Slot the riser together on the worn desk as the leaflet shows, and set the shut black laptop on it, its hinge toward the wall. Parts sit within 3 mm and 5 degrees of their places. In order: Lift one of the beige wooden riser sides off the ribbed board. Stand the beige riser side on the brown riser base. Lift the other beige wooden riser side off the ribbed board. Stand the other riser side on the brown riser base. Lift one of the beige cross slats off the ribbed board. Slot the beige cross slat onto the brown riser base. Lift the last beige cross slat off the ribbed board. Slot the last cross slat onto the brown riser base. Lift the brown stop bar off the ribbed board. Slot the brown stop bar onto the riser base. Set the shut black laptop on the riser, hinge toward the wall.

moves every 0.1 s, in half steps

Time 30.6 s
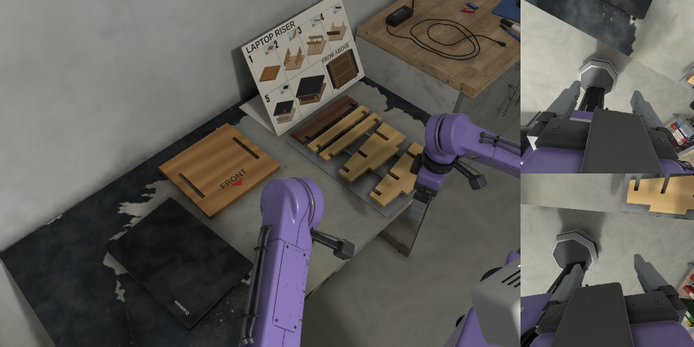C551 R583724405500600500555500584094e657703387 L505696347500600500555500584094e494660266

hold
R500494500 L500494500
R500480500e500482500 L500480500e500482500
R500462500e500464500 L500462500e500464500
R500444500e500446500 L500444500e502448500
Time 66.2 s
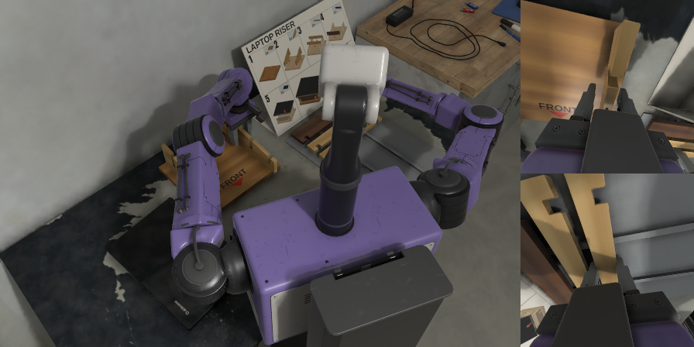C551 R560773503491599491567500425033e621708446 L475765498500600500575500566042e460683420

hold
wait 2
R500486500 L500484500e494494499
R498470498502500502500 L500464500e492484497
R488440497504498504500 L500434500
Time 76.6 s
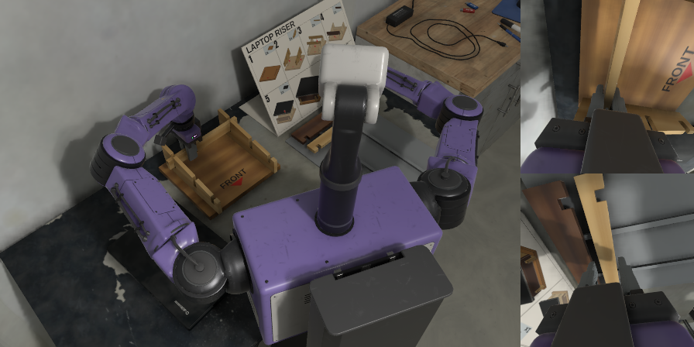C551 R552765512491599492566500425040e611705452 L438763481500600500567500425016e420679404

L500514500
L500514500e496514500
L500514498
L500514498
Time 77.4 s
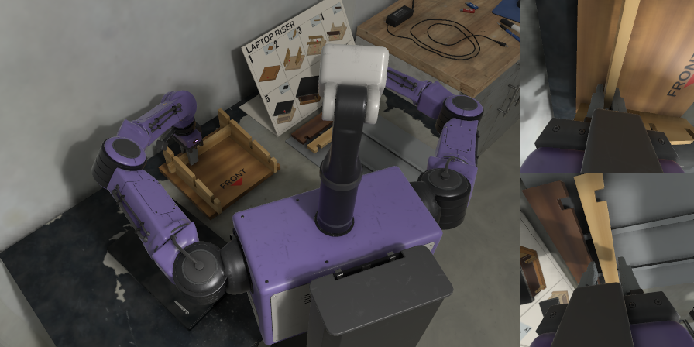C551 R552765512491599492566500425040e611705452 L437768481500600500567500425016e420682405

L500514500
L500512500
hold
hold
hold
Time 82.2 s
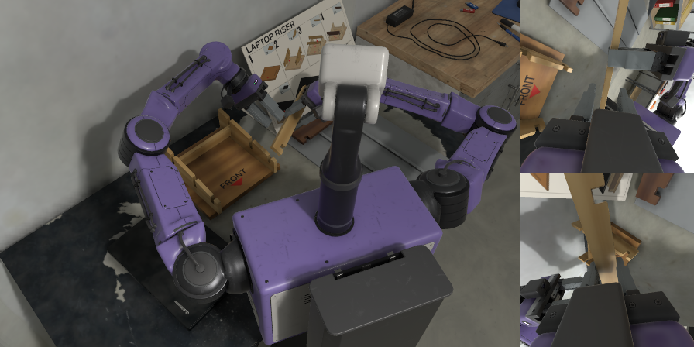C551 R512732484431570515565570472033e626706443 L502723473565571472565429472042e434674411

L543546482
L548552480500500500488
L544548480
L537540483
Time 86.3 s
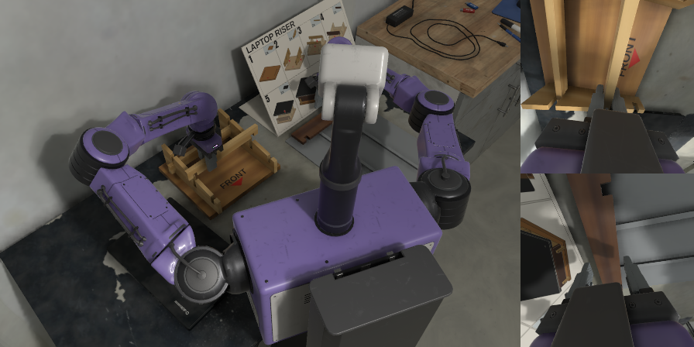C551 R542764523489599491567501426058e595705457 L454754462500600500567500425016e417665395

hold
hold
hold
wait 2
L500502500
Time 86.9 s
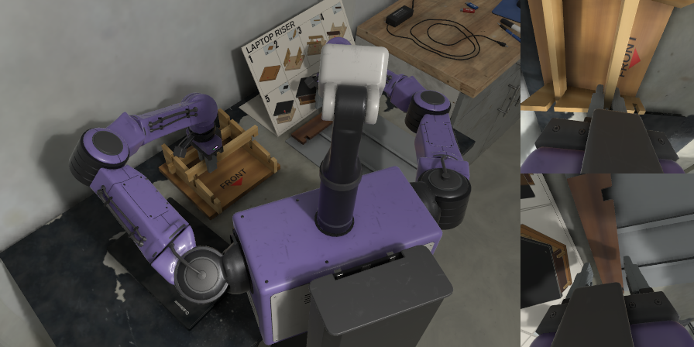C551 R542765523490599491566500425058e593705458 L454755462500600500567500425016e417666395

L500506502
L500512502
L500514500
L500514500
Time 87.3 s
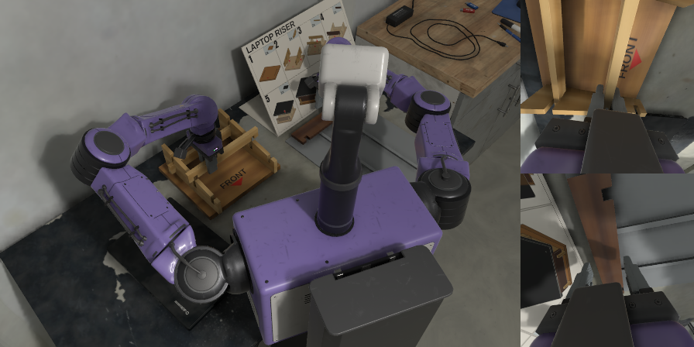C551 R542765523490599492566500425058e593705458 L454756462500600500567500426016e417666396

L500514500502502500500
L502514500
L502514500
L500514500
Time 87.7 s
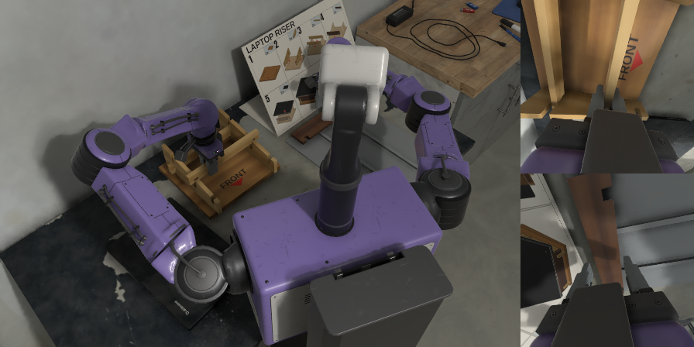C551 R542765523490599492566500425058e593705458 L454759462500600500566500425016e417667396

L500514500
L500514500
L500516498
L500516500
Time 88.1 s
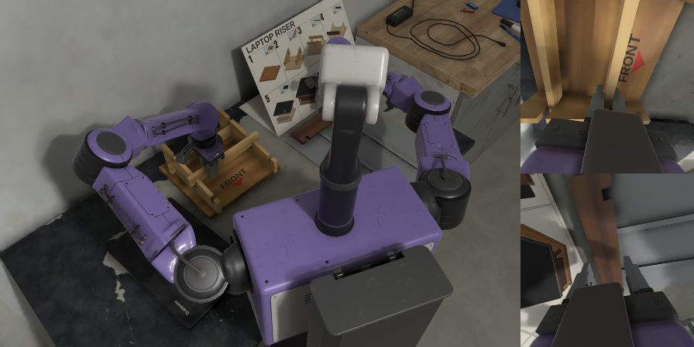C551 R542765523490599492566500425058e593705458 L454761462500600500566500425016e417668397

L500514500
L500514500e496514504
L500514498
L500514498
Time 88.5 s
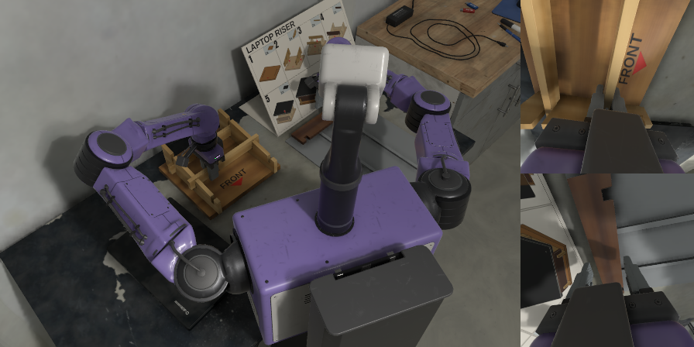C551 R542765523490599492566500425058e593705458 L454764462500600500566500425016e417670398

L500514500
L500514500
L500514500
L500514500
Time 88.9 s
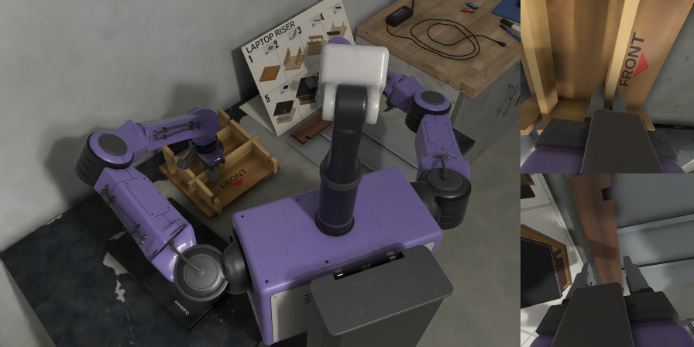C551 R542765523490599492566500425058e593705458 L454766462500600500566500425016e417671398

L500514500
L500514500
L500514500
L500514500
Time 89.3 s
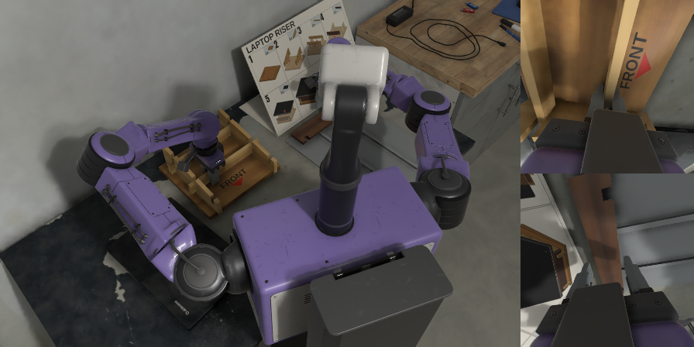C551 R542765523490599492566500425058e593705458 L454769462500600500566500425016e417672399

L500512500
L500512498
hold
L498502502 B500500500
L500502500
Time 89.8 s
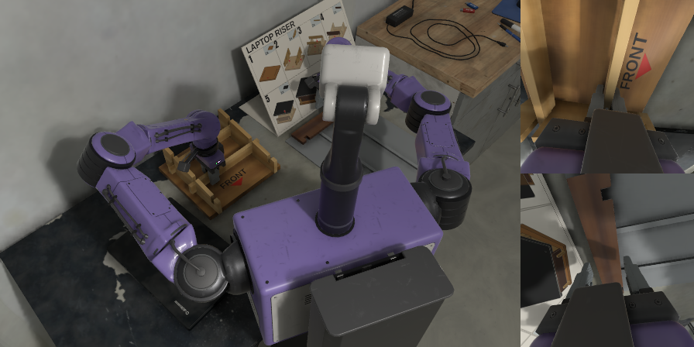C551 R542765523490599492566500425058e593705458 L454769462500600501566501425016e417672399

hold
hold
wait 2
R500502500 L500502500500500500526
R500510500 L500502498
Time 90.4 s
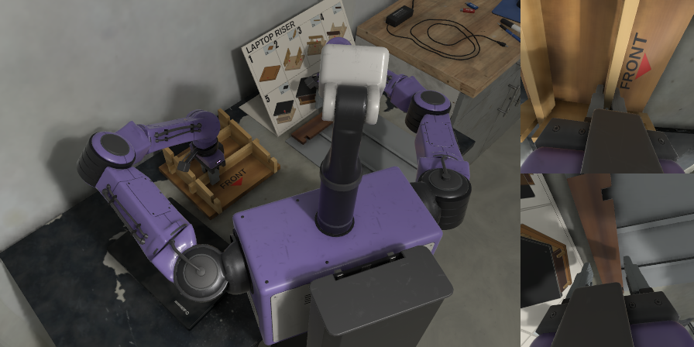C551 R542765523490599492566500425058e593705458 L454769462500600500566500425032e417672399

R500522500
R500534498
R498542498 L500498500
R498540498
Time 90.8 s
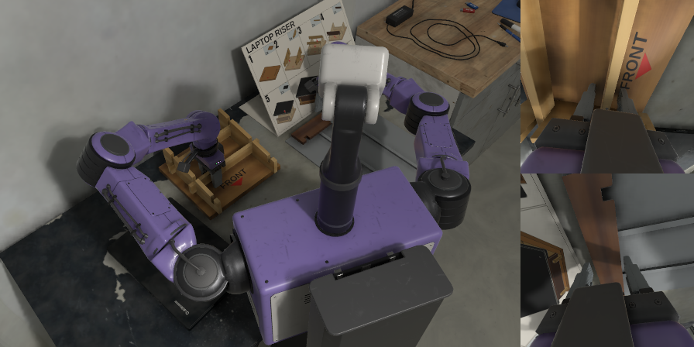C551 R542769523490599491566500425058e593707457 L454769462500600500566500425042e417672399

R500532500
R500518500
hold
R500502500
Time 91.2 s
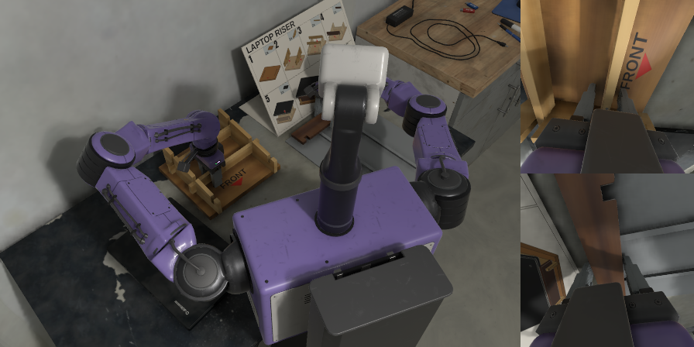C551 R542773523490599491566500425058e592708457 L454769462500600500566500425042e417672399

hold
R500500500500500500460
R500500500500500500460
R500500500500500500460
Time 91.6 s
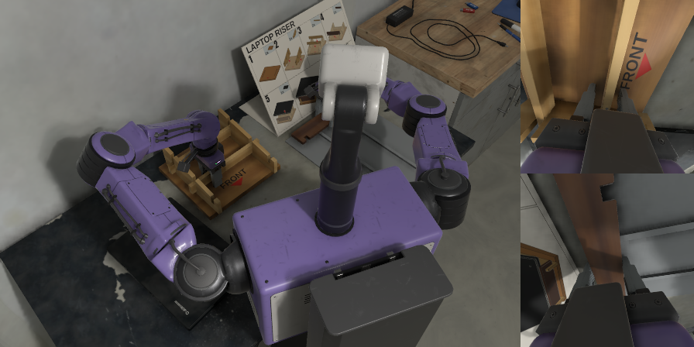C551 R542773523490599491566500425051e592708457 L454769462500600500566500425042e417672399

R500500500500500500490
R500500500500500500490
R500500500500500500490
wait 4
R500488498 L500488500
R500472498 L500476500
R493440491504498504500e530482497 L500452500
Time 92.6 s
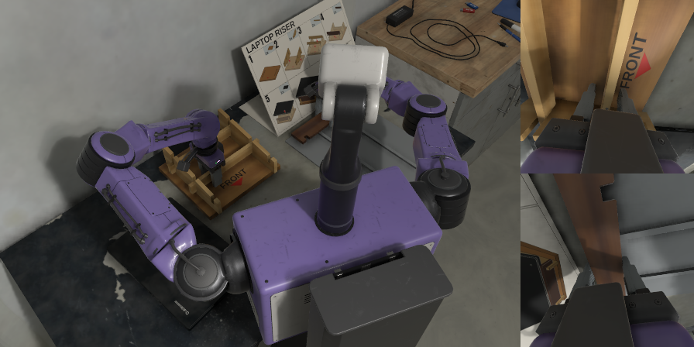C551 R542772523490599491566500425051e592707457 L454768462500600500566500425042e417671399

R488410483507494509500e544476496 L502432500498500498500
R477386472509490515500 L512416501495498494500
R473374462512488519500 L522410502493494491500
R464382451514484523500 L541414508489490485500e512480499
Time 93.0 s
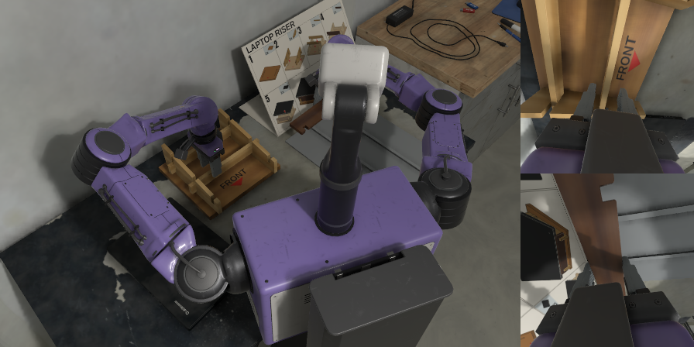C551 R539756520484599496569509428051e601703456 L455755463502600499567497426042e417666396

R457398442518482527500 L557422513484486477500
R450426432521480530500e568500474 L574432516477482472500
R445448426523478534500 L584440519475478466500
R441462423523476536500 L590444520473476464500
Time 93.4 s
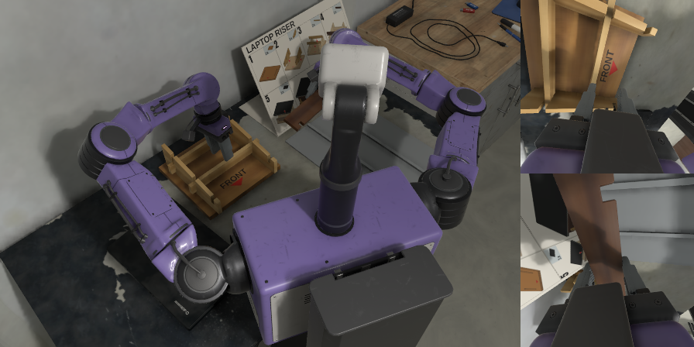C551 R531742509469595505573528438051e612701452 L466743465517598489572480434042e421665399

R439466421525474538500 L592444522475476462500
R439468419525474538500 L592444522475476462500
R439468419525476538500e547522468 L592444522475476462500
R441468419525476538500e543524468 L592444522473476462500
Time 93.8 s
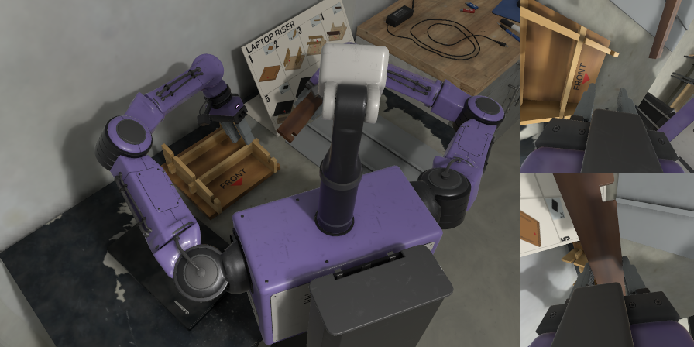C551 R522737497449585513573551454051e621703447 L481734469539590479574456449042e427667405

R443468423523476538500e536524471 L590444522475476462500
R452474434521480532500 L582448523477478466500
R463480449516484525500 L572452520479480470500
R477488468 L556464515484484477500
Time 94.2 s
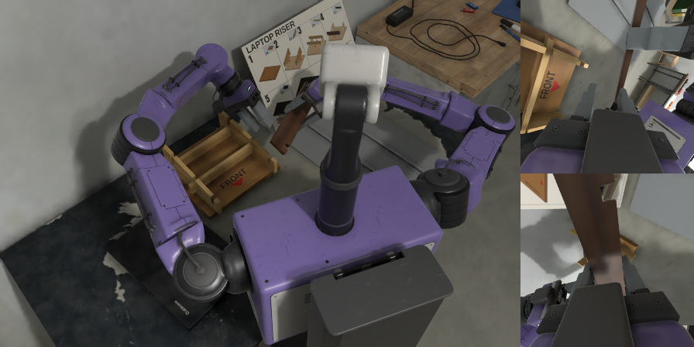C551 R513732486433572516566569470051e626706443 L495726472558577473569436465042e432671410

L539474511488488483500
L523486506
L510492503
hold
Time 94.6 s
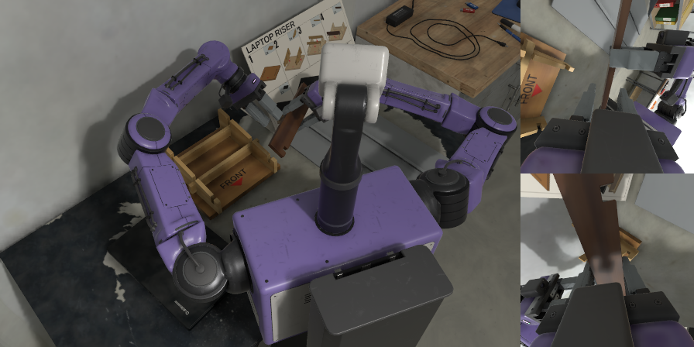C551 R512732484430570516565571472051e626706442 L500722474565571473565430472042e434672411

hold
hold
L516514495e498510502
L529530489
L545546484
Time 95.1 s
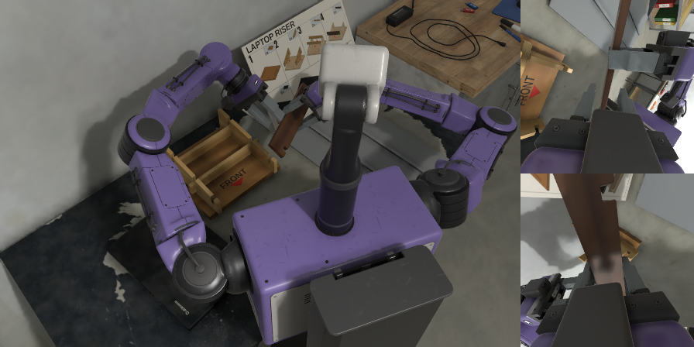C551 R512732484430570516565571472051e626707442 L502724473565571473565429472042e434673411

L549552482500500502488
L546548480
L537540483
L523526488
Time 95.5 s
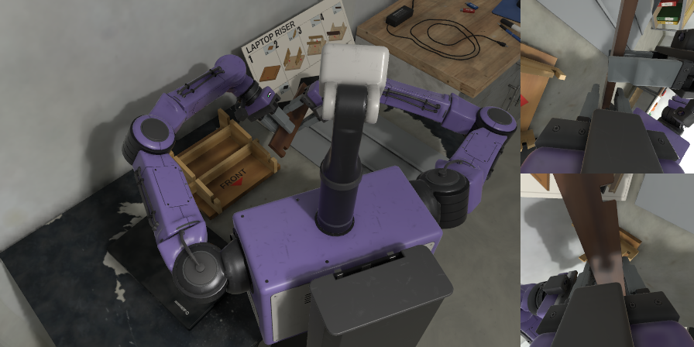C551 R512732484430570516565571472051e626707442 L509732470564571473566430472030e436675413

hold
hold
hold
L500500500
L500500500500500500470
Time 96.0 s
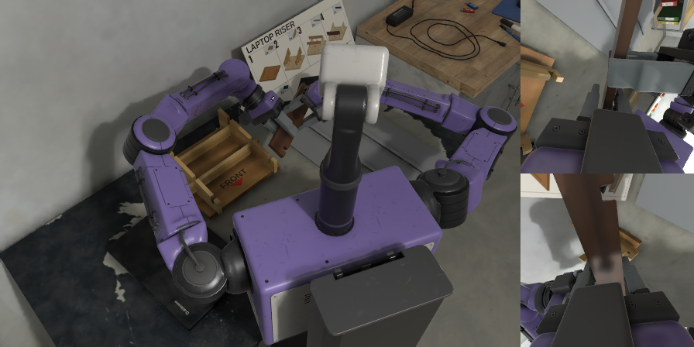C551 R512732484430570516565571472051e626707442 L511734469564572473566430472030e436675413

hold
hold
hold
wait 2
R500498500500500500520
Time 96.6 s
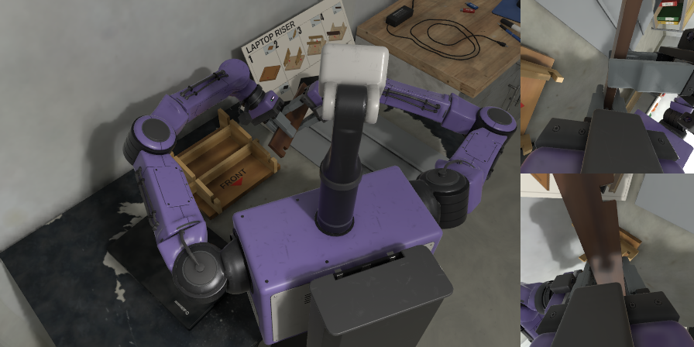C551 R512732484430570516565571472051e626707442 L511734469564571473566430472016e436675413

hold
hold
hold
R504496498
R512488497
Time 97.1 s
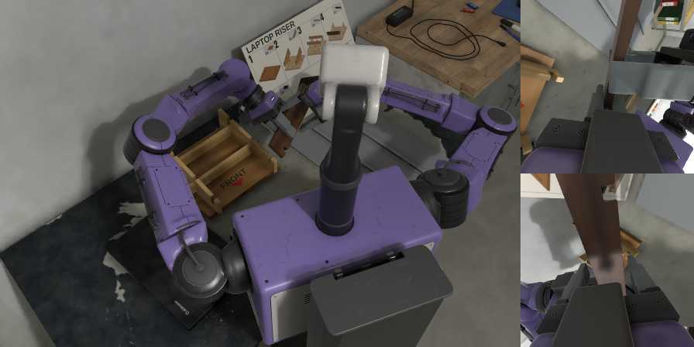C551 R512731484430570515565571472071e626706442 L511734469564572473566430472016e436675413

R524476494502498500500 L496498496502502500500
R533466491502494498500 L489498493504504504500
R535464487506488495523 L475498486509508509500
R529468483509480493500 L458500478514512517500
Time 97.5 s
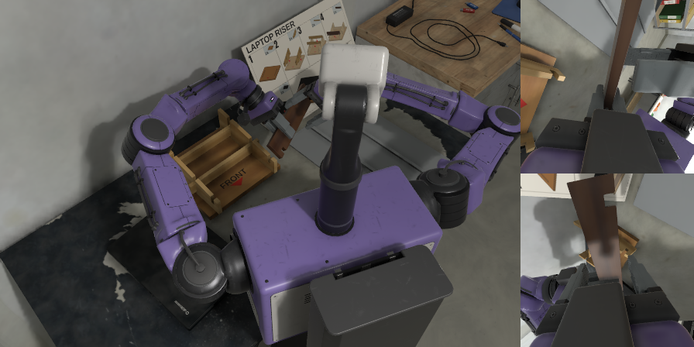C551 R517727483430570515566571475088e630704440 L509734468563573473567432470016e435674412

R519478484515472491500 L441500469518516525500
R507488483519464488500 L426506462521520530500
R499498486521460486500e483508514 L418510457523522534500
R495502484521456486500e479508518 L414518455525524536500e466452453
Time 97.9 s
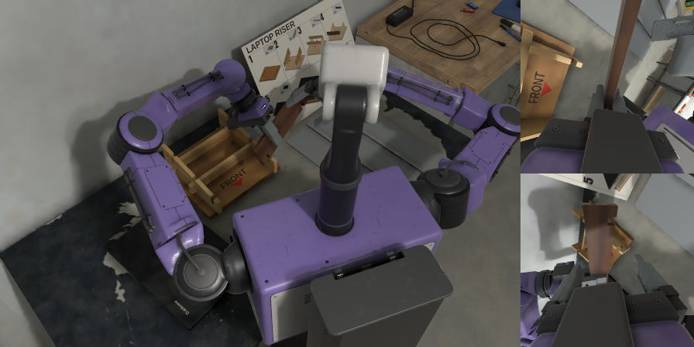C551 R519724480432573509573568494094e630703440 L499735463548584476572446456016e430667407

R493504485521456486500e477508518 L412522454525524538500e466456451
R493502487521456486500 L410528456527524538500
R493502485523456486500 L410530456527526538500
R495502486523456486500 L410532456525526538500
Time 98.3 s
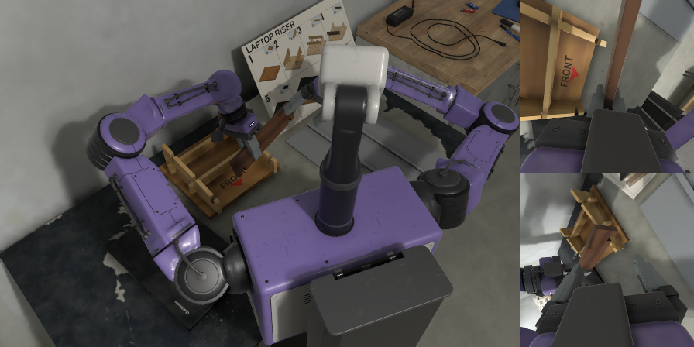C551 R518725478437578502576561521094e626704443 L484739456527595485574470440016e425660398

R495504486523458486500 L416532457525524536500
R495504488521462486500 L422534463523522534500e478474458
R495502490517468488500 L437538469519518528500e481486470
R497502492511476491500 L452542476514514521500
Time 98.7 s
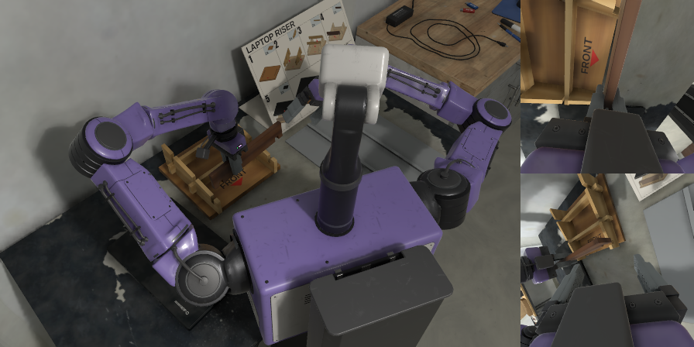C551 R517725476443582498573551545094e623703446 L471745449507600496569492428016e421655391

R498502496508484495500 L469546485509508513500
L483546491505504508500
L494540497502502504500
L498530498
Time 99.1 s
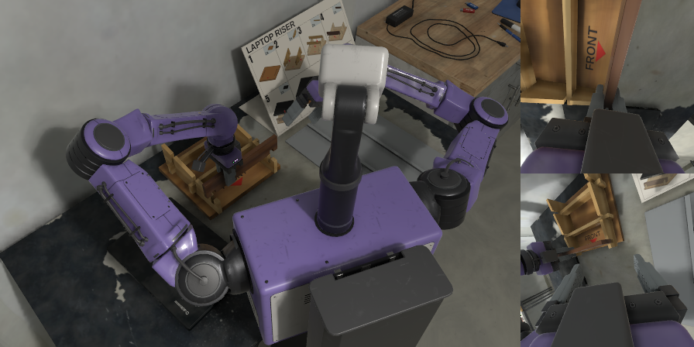C551 R516726475445584497570548552094e622703447 L467752447500600500567499425016e420656391

L500518500
L500510498
hold
hold
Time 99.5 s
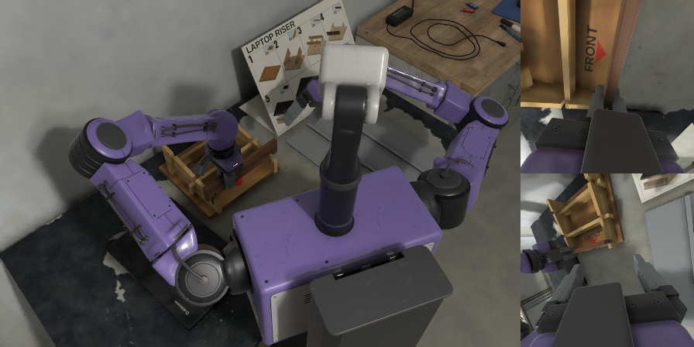C551 R516726475445584497570548552094e622703447 L467755447500600500566500425016e421657392

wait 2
L500502500
L502508502
L502512502
L500514500
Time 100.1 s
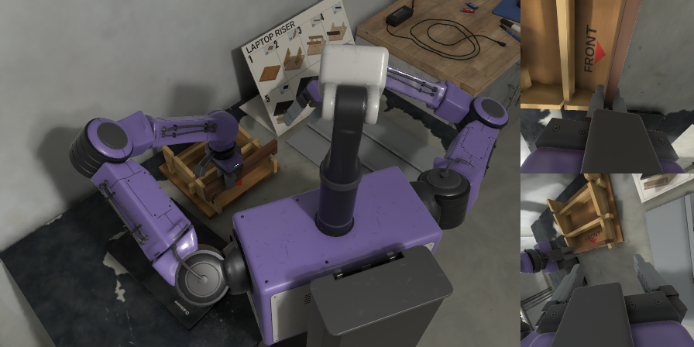C551 R516725475445584497571548552094e622703447 L467756447500600500566500425016e421657393

L500512500
L500512500
L500514500
L500514500
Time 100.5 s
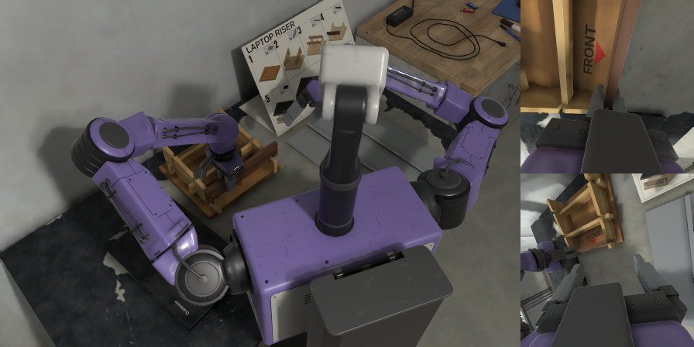C551 R516725475445584497571548552094e622703447 L467758447500600500566500425016e421658394

L500514500
L500512500
L500512500
L500514500
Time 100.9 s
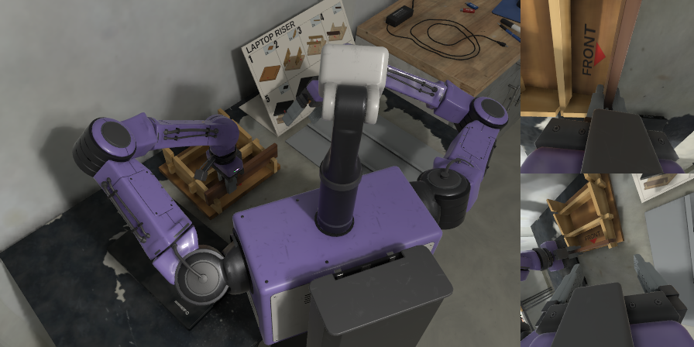C551 R516726475445584497571548552094e622703447 L467761448500600500566500425016e421659395

L500514500e494512505
L500514500
L500514498
R500500498 L500514498
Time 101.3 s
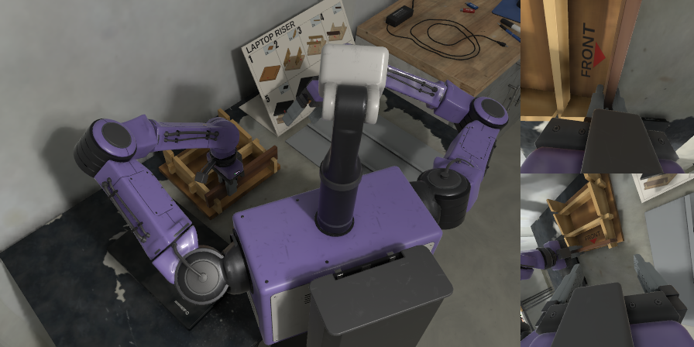C551 R516725475445584497571548552094e622703447 L467763448500600500566500425016e421661396

L500514500
L502512500
L502512500
L500512500
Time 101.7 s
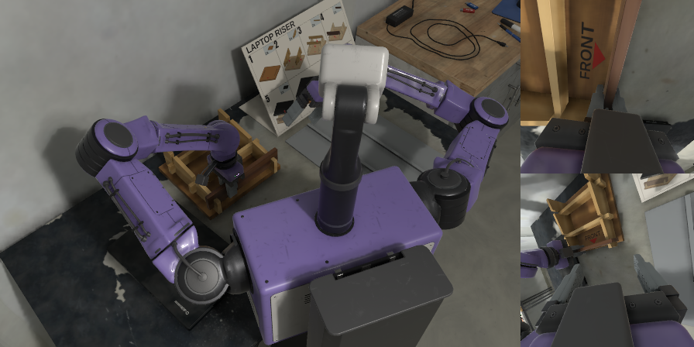C551 R516726475445584497571548552094e622703447 L467765447500600500566500425016e421662397

L500514500
L500512500
L500512500
L500512500500500498500
